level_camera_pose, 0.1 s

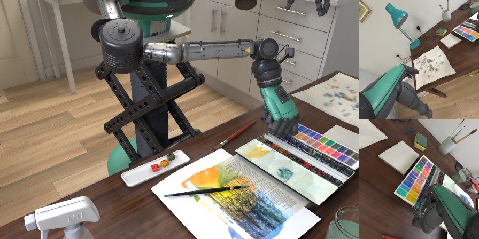R 249 485 687, -13 98 16, 62 21 -76, 11, tips 18 29 107, 17 65 108, 6 44 74, -10 40 66, -21 39 59. L 420 271 1098, 0 100 0, -72 0 69, 96, tips 15 12 123, 21 -106 124, 4 -106 125, -13 -107 122, -28 -104 102. Base. Camera 1270, 0 55 84, 100 0 0
R562621422487598516562521424011t500500500i500500500m500500500r500500500l500500500 L605568525500600500428500569096t500500500i500500500m500500500r500500500l500500500 B500500500

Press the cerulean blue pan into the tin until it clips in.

R562622422487598516562521424011t500501500i500499500
